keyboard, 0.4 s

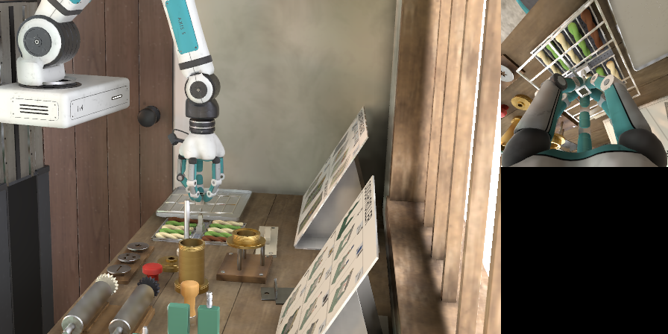R -103 507 1799, 0 100 0, 100 0 -10, 17, tips 0 -17 148, 15 -5 147, 9 13 147, -9 13 147, -16 -5 146. Base. Camera 1423, 1 24 97, 100 -2 0

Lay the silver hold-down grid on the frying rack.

> f3 w1 x15
